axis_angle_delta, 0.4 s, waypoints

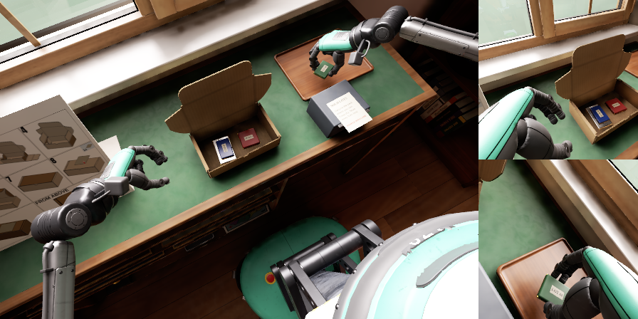R 554 -266 836, -1 0 -100, 90 44 -1, 35, tips 15 20 124, 24 70 125, 6 70 125, -10 41 57, -21 40 52. L 428 265 945, -9 -52 -85, -99 17 0, 33, tips 15 -22 124, 24 -71 125, 6 -71 125, -10 -40 66, -21 -40 59. Base. Camera 176 174 1476, 34 -12 -93, -45 -89 -5

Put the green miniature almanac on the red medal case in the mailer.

right position: -4.4 4.5 6.0; rotation: -0.01 -0.04 1.00 7.9; gripper: 2.0; thumb: 0.2 1.7 -0.3; index: -0.1 -0.9 -0.2; middle: 0.0 -0.9 -0.3; ring: 0.0 0.3 -0.2; little: 0.0 0.1 -0.1
left position: 0.0 0.0 0.1; gripper: 3.3; thumb: 0.0 0.0 0.0; index: 0.0 0.0 0.0; middle: 0.0 0.0 0.0; ring: 0.0 0.0 0.0; little: 0.0 0.0 -0.1
base: 0.0 0.0 0.0
